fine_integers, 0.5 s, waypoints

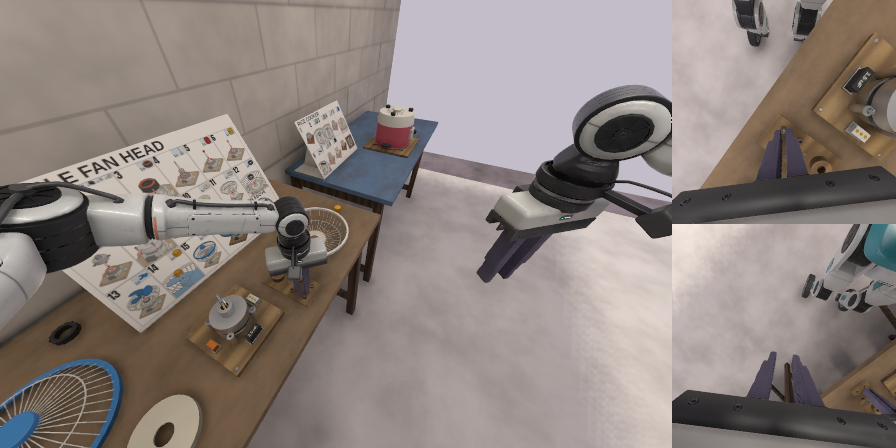R 380 -300 229, 0 0 -100, -17 98 0, 28. L 475 73 31, 0 0 -100, -25 97 0, 8. Base. Camera 153 -3 569, 73 -3 -68, -4 -100 0
37962,-29995,22880,2733,-31295,-13,2825,47454,7261,3129,4013,-31155,-40,800,0,0,0

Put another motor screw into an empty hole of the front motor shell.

37961,-29992,22878,2735,-31295,-14,2825,47233,9193,6732,4012,-31166,-27,0,-2,-1,0
